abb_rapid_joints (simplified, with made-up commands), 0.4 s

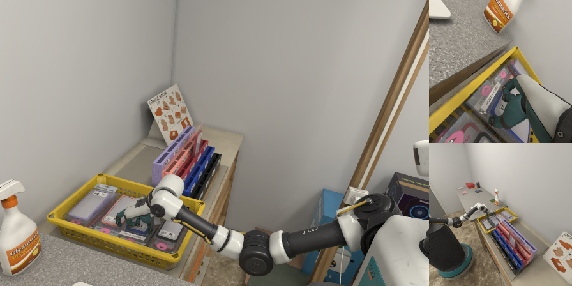R joints 49 1 69 -4 -78 -11, 670 -261 926, -1 -18 -98, 99 11 -2, 55, tips 15 8 125, 21 42 64, 4 114 124, -10 38 59, -21 38 54. Torso joints 336. Base. Camera 385 428 1650, 10 -89 -45, -98 -17 13
MoveAbsJ [48.9,0.9,68.7,-3.6,-78.4,-10.6], v10, fine, tool0;
g_MoveTo 54.6;
Set_thumb [15.1,8.2,125.0];
Set_index [21.0,41.9,64.0];
Set_middle [4.1,113.8,124.0];
Set_ring [-9.5,37.6,58.7];
Set_little [-21.2,37.6,54.3];
Set_torso [336.3];
Set_base [0.0,0.0,0.0];

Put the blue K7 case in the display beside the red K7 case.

MoveAbsJ [48.0,-3.3,69.6,-9.5,-78.6,-6.7], v80, fine, tool0;
g_MoveTo 54.1;
Set_thumb [15.1,8.4,124.1];
Set_index [21.0,42.0,64.0];
Set_middle [4.1,113.7,124.0];
Set_ring [-10.2,37.8,59.1];
Set_little [-20.6,37.4,54.4];
Set_base [0.2,0.1,0.0];
